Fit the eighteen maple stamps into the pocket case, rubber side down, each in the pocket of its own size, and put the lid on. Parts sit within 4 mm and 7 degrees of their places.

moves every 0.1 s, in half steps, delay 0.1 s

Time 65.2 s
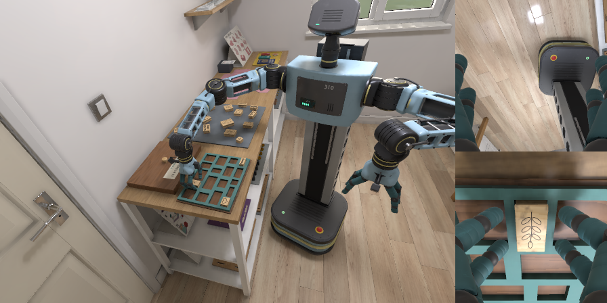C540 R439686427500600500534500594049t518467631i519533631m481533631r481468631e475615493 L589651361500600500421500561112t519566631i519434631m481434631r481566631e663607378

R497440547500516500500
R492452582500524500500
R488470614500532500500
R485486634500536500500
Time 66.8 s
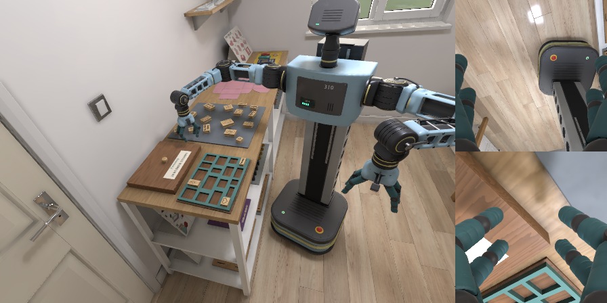C540 R428677504500600499587501549049t518467631i519533631m481533631r481468631e486615553 L589651361500600500421500561112t519566631i519434631m481434631r481566631e663607378

R486500637502536499500e543520544
R488502623502532499500
R490504607502528500500
R492508582502522500500
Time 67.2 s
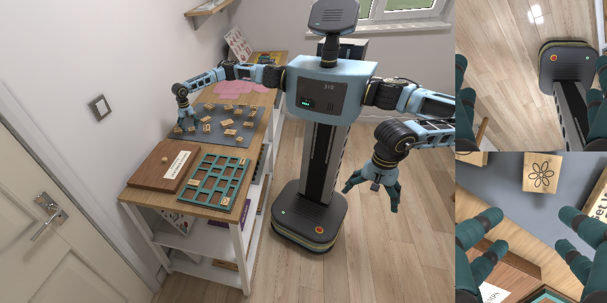C540 R426677526500600499595500532049t518467631i519533631m481533631r481468631e493618561 L589651361500600500421500561112t519566631i519434631m481434631r481566631e663607378

R496514559502516500500
R498514534
R499510518
hold
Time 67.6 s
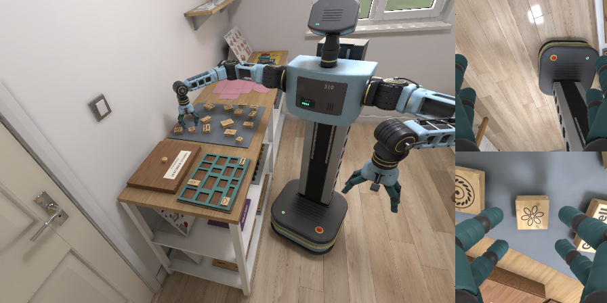C540 R424679535500600500597500523049t518467631i519533631m481533631r481468631e495619563 L589651361500600500421500561112t519566631i519434631m481434631r481566631e663607378

hold
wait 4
R504498499
hold
hold
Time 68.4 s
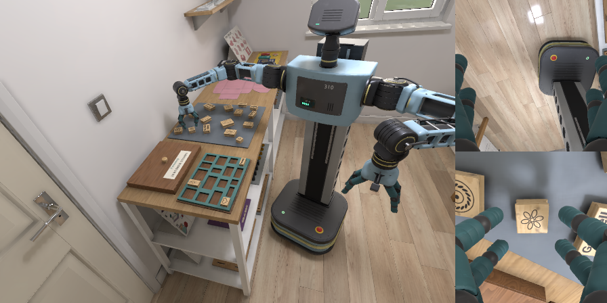C540 R424680536500600500597500523049t518467631i519533631m481533631r481468631e496619564 L589651361500600500421500561112t519566631i519434631m481434631r481566631e663607378

R502498499
hold
hold
R502510499
R504520499
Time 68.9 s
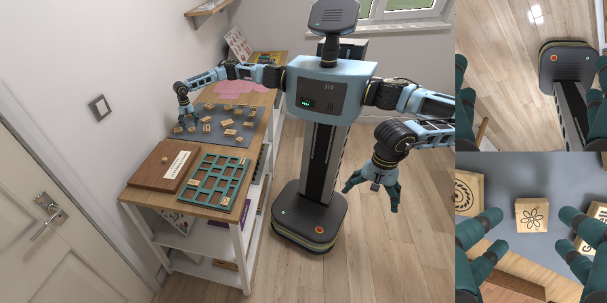C540 R424680535500600500597500523049t518467631i519533631m481533631r481468631e496619563 L589651361500600500421500561112t519566631i519434631m481434631r481566631e663607378

R504532499
R502536500498498501500
R502534500
R502526500
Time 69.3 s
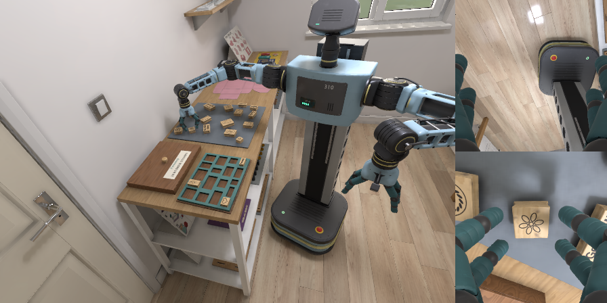C540 R425685535500600500597500524049t518467631i519533631m481533631r481468631e495619563 L589651361500600500421500561112t519566631i519434631m481434631r481566631e663607378

R502516500500500500500
hold
hold
hold
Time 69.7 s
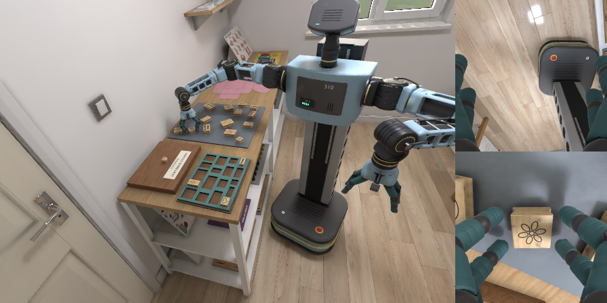C540 R425688535500600500597500524049t518467631i519533631m481533631r481468631e495619563 L589651361500600500421500561112t519566631i519434631m481434631r481566631e663607378

hold
R504500501t500505500i500495500m500495500r500505500
hold
Rt500505500i500495500m500495500r500505500
R502500500t500505500i500495500m500495500r500505500
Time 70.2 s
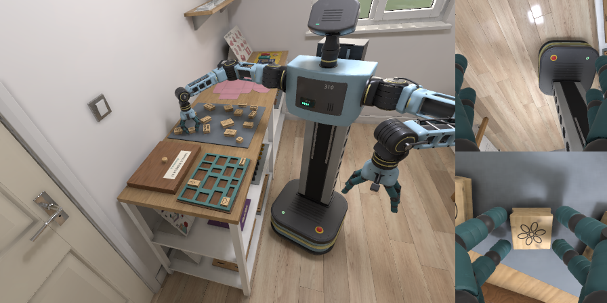C540 R425688535500600500597500524041t518472631i519529631m481529631r481472631e495619563 L589651361500600500421500561112t519566631i519434631m481434631r481566631e663607378

Rt500506500i500495500m500495500r500505500
R502496500t500506500i500495500m500495500r500505500
R502478500t500502499i500497499m500497499r500503499
R502458500500498500500t500505498i500491498m500491498r500508498e505506503
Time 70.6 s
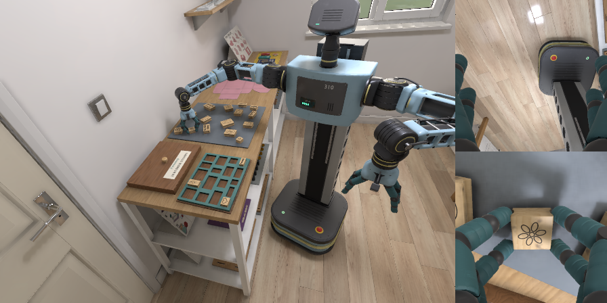C540 R425688535500600500597500524035t518476632i519527632m481526632r481475631e495619563 L589651361500600500421500561112t519566631i519434631m481434631r481566631e663607378

R505440495500486500500t500509497i500485496m500485496r500514496
R513434489500474500500t500510497i500484495m500484495r500515495
R523444475500462500500
R532458463500454500500r500514496
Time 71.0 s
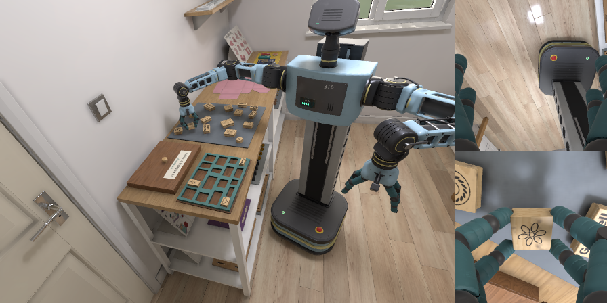C540 R425679534500600500595500532033t518476631i519525631m481525631r481476631e496619564 L589651361500600500421500561112t519566631i519434631m481434631r481566631e663607378

R539476452500450500500
R544488447500448500500
R547496446500448500500
R547498444500448500500e505506503
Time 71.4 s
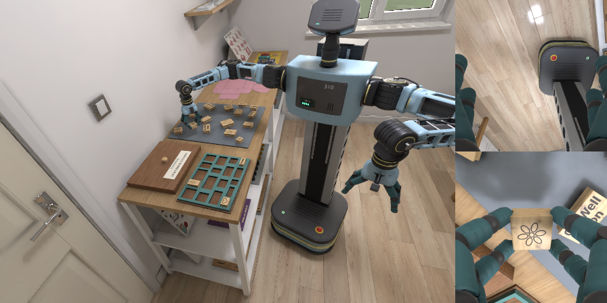C540 R432676526500600500581500559033t518476631i519525631m481525631r481476631e498619565 L589651361500600500421500561112t519566631i519434631m481434631r481566631e663607378

R547498444498448500500
R547498444498448500500
R547498444499448498500
R547498444500450498500
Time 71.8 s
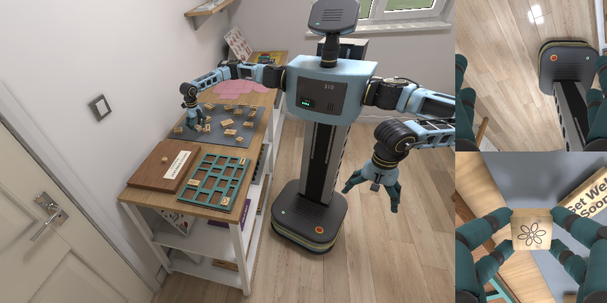C540 R438675518499600500563500578033t518476631i519525631m481525631r481476631e499620566 L589651361500600500421500561112t519566631i519434631m481434631r481566631e663607378

R547498444500450498500
R547498446500448500500
R547498444498448500500
R547498444498448500500
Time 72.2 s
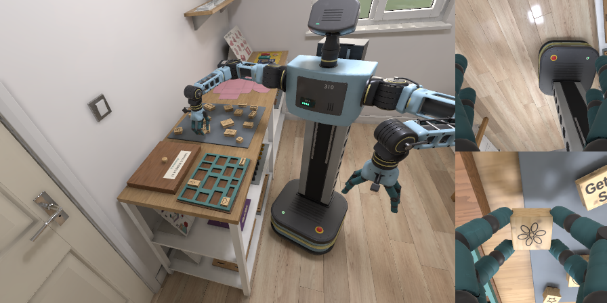C540 R446675509500600500539500592033t518476631i519525631m481525631r481476631e498619565 L589651361500600500421500561112t519566631i519434631m481434631r481566631e663607378

R547500444498448500500e485502486
R547500446498448500500
R545498445500448500500
R545498445500448500500
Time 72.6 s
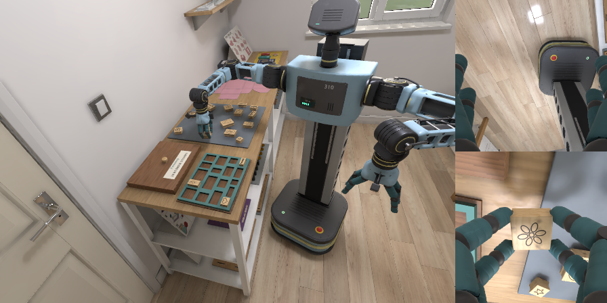C540 R454675498500600500507500600033t518476631i519525631m481525631r481476631e495618563 L589651361500600500421500561112t519566631i519434631m481434631r481566631e663607378

R547498444500450500500
R547498444498450500500
R547498444499448498500
R547498446499448498500
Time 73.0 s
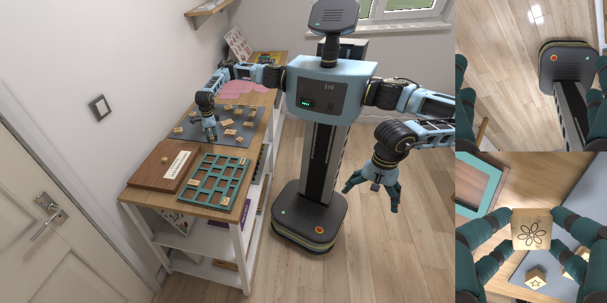C540 R460675490499600500482500598033t518476631i519525631m481525631r481476631e492617561 L589651361500600500421500561112t519566631i519434631m481434631r481566631e663607378

R547498446500448500500
R547498446500448500500
R545498445500448500500
R545498443498448500500
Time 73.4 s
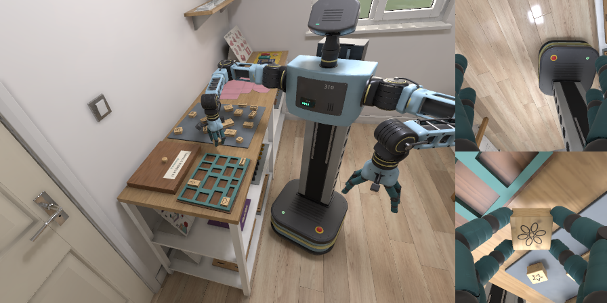C540 R467675481500600500454499589033t518476631i519525631m481525631r481476631e488616556 L589651361500600500421500561112t519566631i519434631m481434631r481566631e663607378

R545498443498448500500
R547498444498448500500
R547498446500448500500
R547500446500450500500
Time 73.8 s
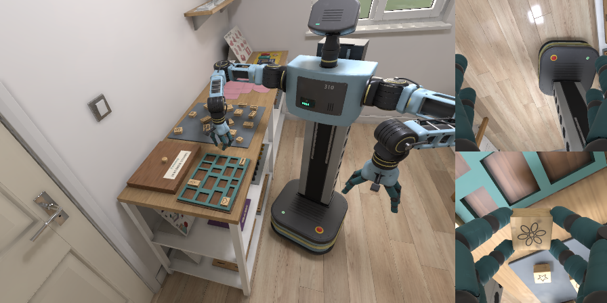C540 R474675472500600500431500572033t518476631i519525631m481525631r481476631e483614549 L589651361500600500421500561112t519566631i519434631m481434631r481566631e663607378

R547500446498450500500
R544504447498450500500
R538518454498452500500e478488449 Le498502500
R529530466500456500500
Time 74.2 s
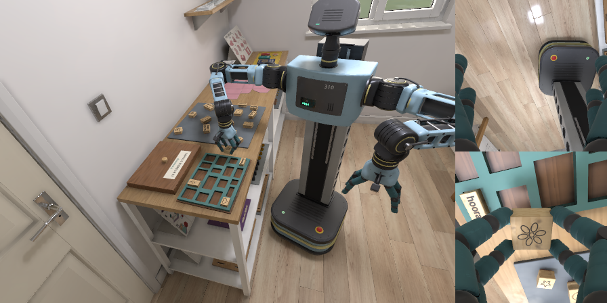C540 R482676462500600500412500547033t518476631i519525631m481525631r481476631e477612538 L589651361500600500421500561112t519566631i519434631m481434631r481566631e663607378

R517536480500470500500
R510532492
R504520499
hold
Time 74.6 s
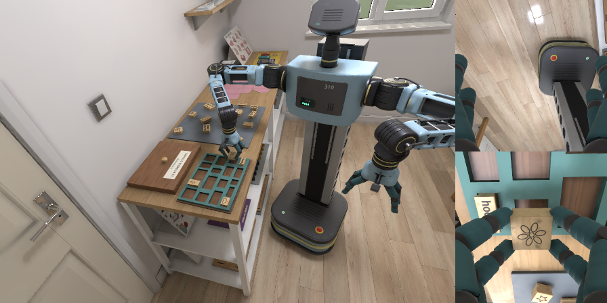C540 R484682460500600500406499535033t518476631i519525631m481525631r481476631e476612534 L589651361500600500421500561112t519566631i519434631m481434631r481566631e663607378

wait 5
R500500502
hold
hold
hold
R501508502
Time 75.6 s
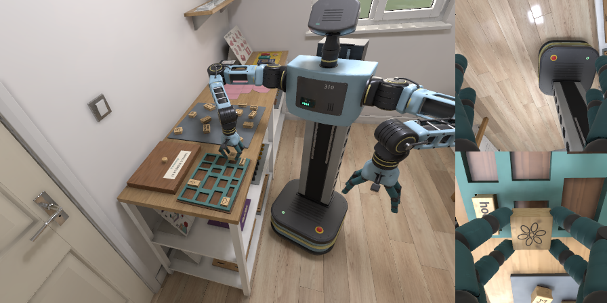C540 R484682460500600500406500535033t518476631i519525631m481525631r481476631e476612535 L589651361500600500421500561112t519566631i519434631m481434631r481566631e663607378

R501514502
R501522502
R501522502
R501522502
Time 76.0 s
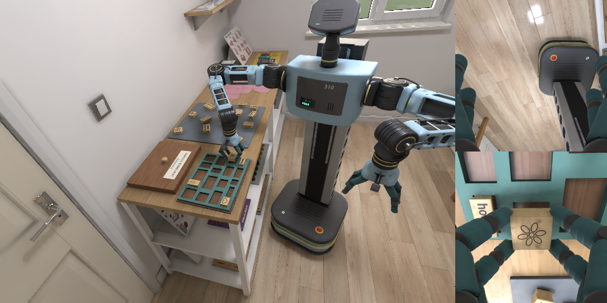C540 R484684460500600500406500535033t518476631i519525631m481525631r481476631e476612534 L589651361500600500421500561112t519566631i519434631m481434631r481566631e663607378

R501522502
R501516502
hold
hold
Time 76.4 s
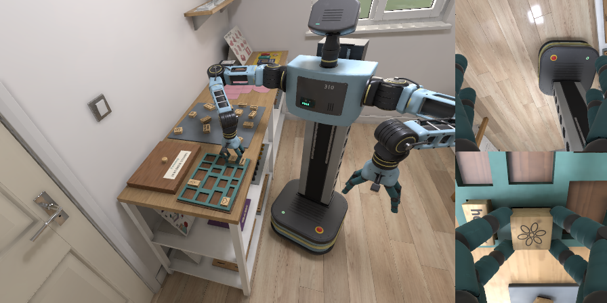C540 R484688460500600500406500535033t518476631i519525631m481525631r481476631e476613534 L589651361500600500421500561112t519566631i519434631m481434631r481566631e663607378

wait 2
Rt500504499i500492498m500492498r500507498
Rt500501500i500501500m500501500r500501500
Rt500498500i500502500m500502500r500498500
Rt500497500i500503500m500503500r500497500
Rt500497500r500497500
hold
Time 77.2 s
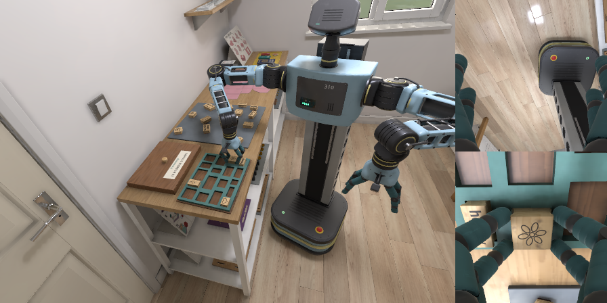C540 R484688460500600500406500535038t518473631i519528631m481528631r481473631e476613534 L589651361500600500421500561112t519566631i519434631m481434631r481566631e663607378

hold
Rt500499500r500499500
R500496502r500499500
R501492502
R501482502
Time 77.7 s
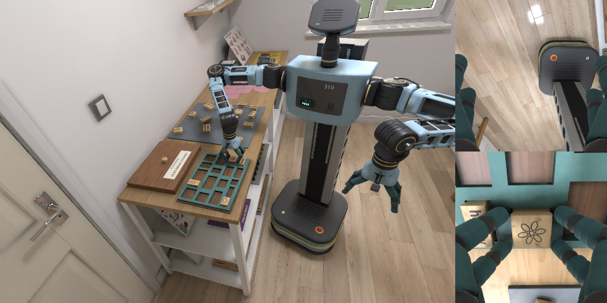C540 R484688460500600500406500535041t518472631i519529631m481529631r481472631e476613534 L589651361500600500421500561112t519566631i519434631m481434631r481566631e663607378

R502466500
R502450500
R502438500
R501436502
